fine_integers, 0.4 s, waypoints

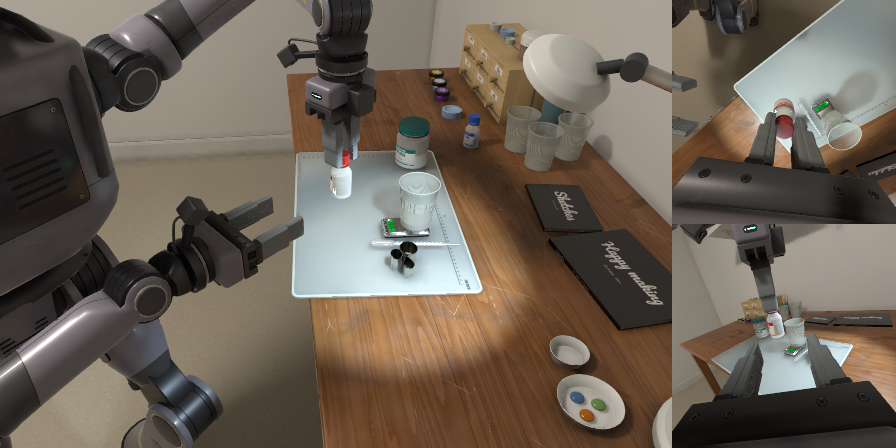R 350 262 158, 14 99 1, 99 -14 -1, 56. L 348 400 196, -1 1 -100, 8 100 1, 22. Camera 791 -168 606, -50 63 -60, 78 62 0
35016,26224,15846,-13086,-11262,-13117,5600,34807,40018,19632,-1202,-31309,-165,2227

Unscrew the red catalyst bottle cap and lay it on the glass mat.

35016,26216,15881,-13083,-11262,-13113,5600,35859,33035,19618,-4921,-31008,9,0
